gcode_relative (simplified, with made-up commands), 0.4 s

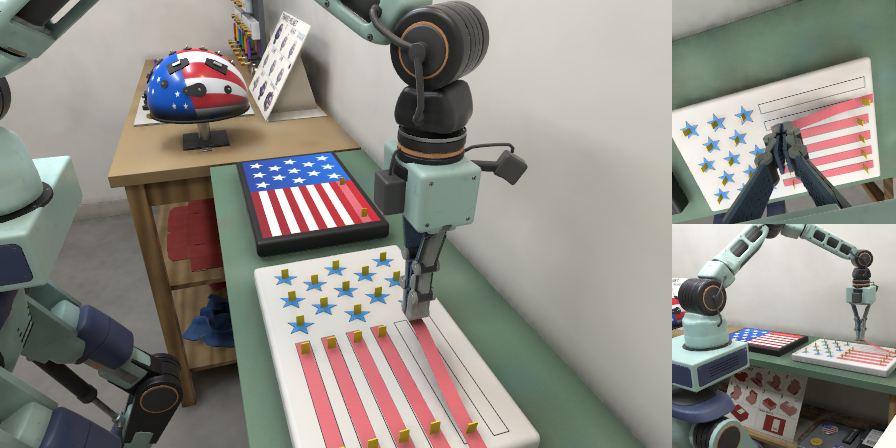R 532 -292 92, 0 0 -100, 1 -100 0, 0. Base. Camera 331 -677 442, 23 84 -50, 96 -27 -1

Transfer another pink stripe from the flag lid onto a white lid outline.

G91 G1 X-0.3 Y4.9 Z-9.8
